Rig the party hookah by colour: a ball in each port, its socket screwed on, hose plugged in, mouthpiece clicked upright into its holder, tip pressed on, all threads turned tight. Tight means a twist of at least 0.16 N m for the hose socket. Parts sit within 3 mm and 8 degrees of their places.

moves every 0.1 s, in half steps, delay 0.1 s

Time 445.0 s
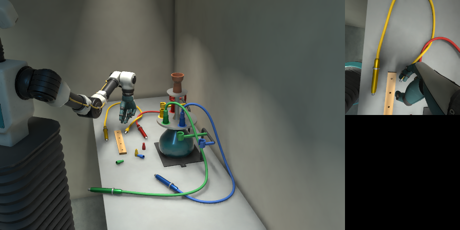C526 R435710661478572434522570568034t515522624i524571625m507571625r490541566l478539560e405666606

R498496499
hold
B500500501
B496498510
B490495527
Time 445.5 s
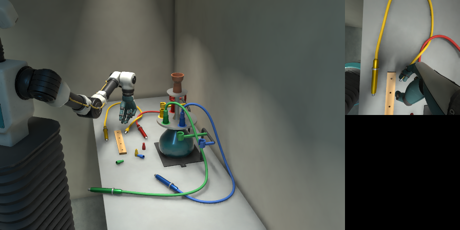C526 R435710661477572434523570568034t515522624i524571625m507571625r490541566l478539560e405666606

B484491544
B480488556
B478487561
B479489558
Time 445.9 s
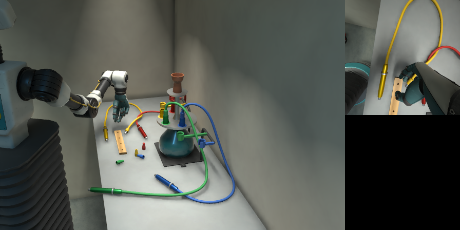C526 R423709665485572432515570570034t515522624i524571625m507571625r490541566l478539560e400666607

B483491547
B489494531
hold
hold
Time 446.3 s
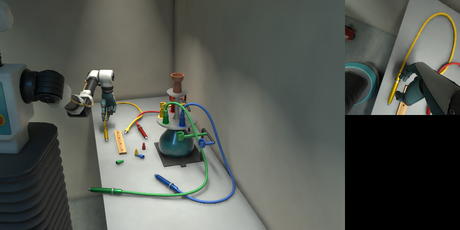C526 R408709667495572431505570572034t515522624i524571625m507571625r490541566l478539560e393666607

hold
hold
hold
hold
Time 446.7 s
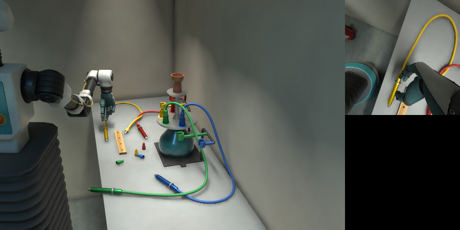C526 R408710668495572430505570571034t515522624i524571625m507571625r490541566l478539560e393666608

hold
hold
hold
R496496498501504498500
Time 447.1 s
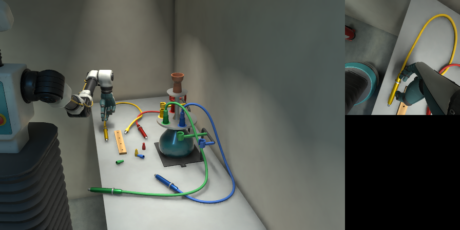C526 R408710668495572430505570572034t515522624i524571625m507571625r490541566l478539560e393666607

R489490503500518491500
R481484510500534482500
R477478515501544476500
R476478517502548474500
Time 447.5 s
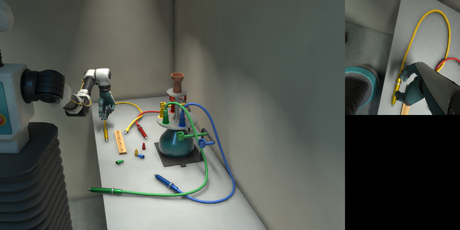C526 R406708669490573432522568569034t515522624i524571625m507571625r490541566l478539560e391665608

R477476518505548473500
R478476516509548473500
R483478516511546474500
R485484515513546475500
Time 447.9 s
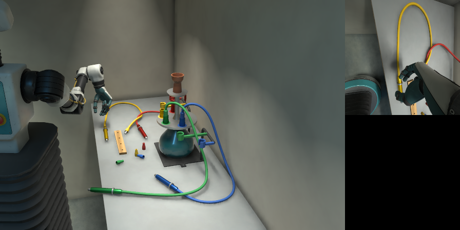C526 R401704674481579441557558558034t515522624i524571625m507571625r490541566l478539560e385663610

R488490514516546474500
R492498512516544474500
R497508510516544474500
R503514508518544473500
